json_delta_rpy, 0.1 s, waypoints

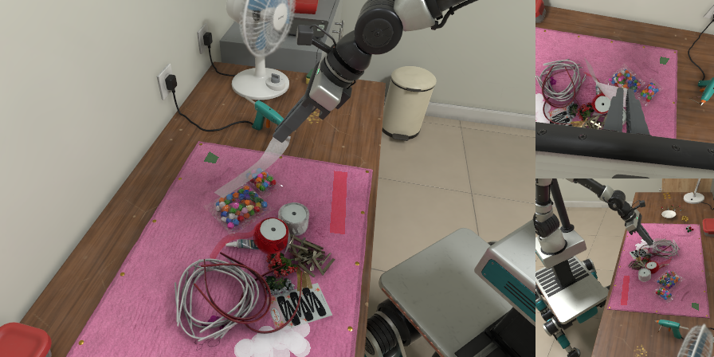R 454 372 270, 38 38 -84, 71 -70 0, 7. Camera -69 711 743, 62 -36 -69, -51 -86 0

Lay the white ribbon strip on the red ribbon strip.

{"arm": {"position": {"x": -70.7, "y": -38.6, "z": -0.1}, "rotation": {"roll": -0.1, "pitch": 0.5, "yaw": -0.7}, "grip": 0.04}}
